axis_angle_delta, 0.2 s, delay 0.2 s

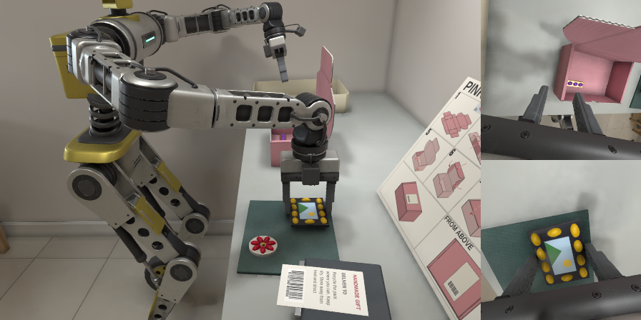R 502 -351 809, 0 0 -100, 100 -2 0, 74. L 480 171 958, 19 -31 -93, -4 -95 31, 40. Base. Camera 424 -977 1230, -8 89 -44, 100 6 -6

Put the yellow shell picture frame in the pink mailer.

right position: 0.1 4.1 7.6; rotation: 0.01 -0.01 -1.00 17.3; gripper: 6.9
left position: 0.0 0.0 0.0
base: 0.0 0.0 0.0
